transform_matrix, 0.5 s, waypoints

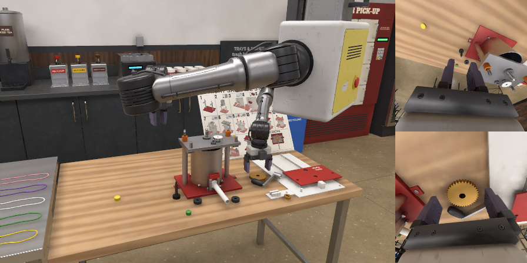R 246 -95 46, 0 1 -100, -59 -81 -1, 89. L 501 250 289, -1 0 -100, -34 -94 0, 29. Base. Camera -325 1006 631, 61 -73 -33, -77 -64 1
right matrix: 0.809 -0.588 -0.003 0.246 -0.588 -0.809 0.009 -0.095 -0.008 -0.006 -1.000 0.046; gripper: 0.089
left matrix: 0.940 -0.341 -0.006 0.501 -0.341 -0.940 -0.001 0.250 -0.006 0.003 -1.000 0.289; gripper: 0.029
base: 0.000 0.000 0.000

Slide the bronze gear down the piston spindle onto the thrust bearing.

right matrix: 0.809 -0.588 -0.004 0.243 -0.588 -0.809 0.009 -0.094 -0.008 -0.005 -1.000 0.017; gripper: 0.079
left matrix: 0.937 -0.350 0.003 0.501 -0.350 -0.937 -0.001 0.250 0.003 0.000 -1.000 0.289
